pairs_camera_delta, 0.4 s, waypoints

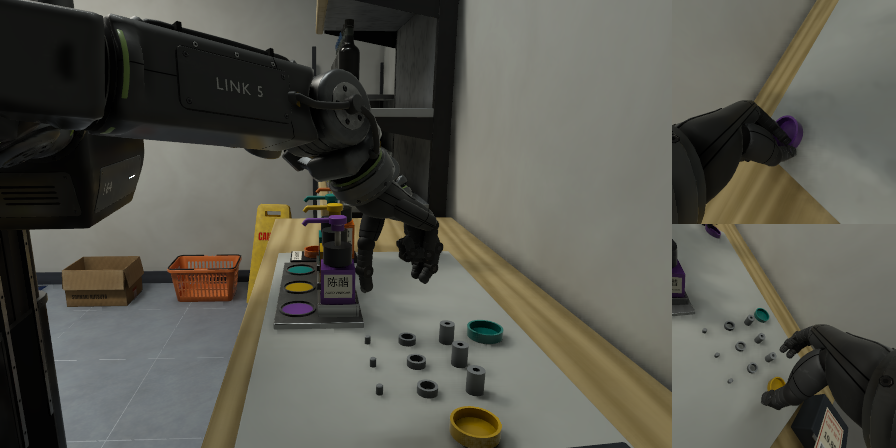R 66 58 530, 0 97 24, 88 -11 47, 59, tips 13 3 104, 20 75 105, 5 75 105, -8 33 55, -17 32 50. L 195 58 1141, -1 97 24, -90 -11 42, 0, tips 13 -32 104, 14 -45 106, 5 -37 63, -8 -34 56, -18 -33 50. Base. Camera 1217, 0 -97 -24

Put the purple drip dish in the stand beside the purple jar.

R: position x=+0 y=+0 z=+0 grip=+1 thumb thumb_x=+0 thumb_y=+0 thumb_z=+0 index index_x=+0 index_y=+0 index_z=+0 middle middle_x=+0 middle_y=-1 middle_z=+0 ring ring_x=+0 ring_y=+0 ring_z=+0 little little_x=+0 little_y=+0 little_z=+0 | L: position x=+0 y=-30 z=-7 rotation rx=+0.0 ry=+0.2 rz=+0.1 thumb thumb_x=+1 thumb_y=-9 thumb_z=-3 index index_x=+2 index_y=+9 index_z=-4 middle middle_x=+0 middle_y=+0 middle_z=-3 ring ring_x=+0 ring_y=+0 ring_z=-3 little little_x=+0 little_y=+0 little_z=-1 | base forward=+0 left=+0 turn_left=+0.0
